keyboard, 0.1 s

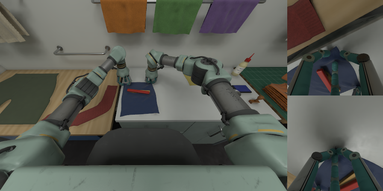R 55 529 555, 0 98 21, 3 21 -98, 0, tips 0 -6 147, 8 7 148, -6 2 143. L -142 526 536, 1 100 0, -6 0 100, 31, tips 0 23 146, 20 -12 147, -20 -12 146. Base. Head 0 52. Camera 969, 0 79 62, 100 0 0

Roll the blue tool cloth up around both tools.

R> z9 L> f3 x1
